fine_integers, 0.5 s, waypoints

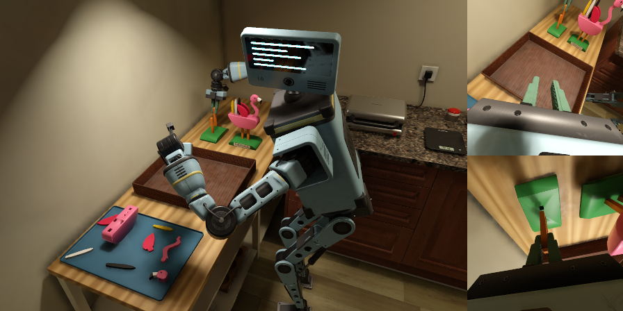R 572 -468 153, 8 33 -94, -97 23 0, 11. L 517 170 291, 16 -75 -64, -98 -20 -1, 25. Base. Camera 50 1176 1010, 20 -80 -56, -97 -22 -3
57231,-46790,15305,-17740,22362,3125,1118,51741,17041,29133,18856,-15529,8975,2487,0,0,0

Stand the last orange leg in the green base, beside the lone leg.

57236,-46741,14040,-17733,22352,3105,17,51731,17046,29132,18851,-15527,8977,2487,2,20,-1
